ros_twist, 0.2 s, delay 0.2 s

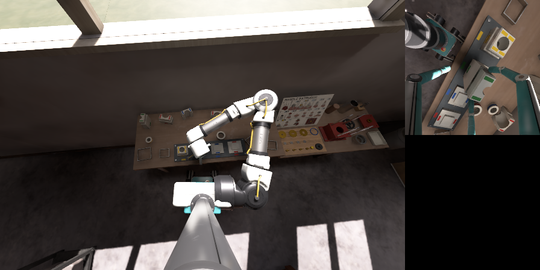R 275 19 139, 20 2 -98, 97 10 20, 105, tips 0 -69 200, 49 23 201, -47 23 201. Base. Camera 45 -4 1059, 36 1 -93, 1 -100 0

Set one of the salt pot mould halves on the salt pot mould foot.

twist: {linear: {x: 0.000, y: 0.000, z: -0.002}, angular: {x: 0.00, y: 0.00, z: 0.00}}
gripper: {position: 0.138}
thumb: {thumb_x: 0.000, thumb_y: 0.000, thumb_z: 0.000}
index: {index_x: -0.017, index_y: 0.005, index_z: 0.001}
middle: {middle_x: 0.008, middle_y: 0.010, middle_z: 0.001}
cmd_vel: {linear: {x: 0.000, y: 0.000}, angular: {z: 0.00}}
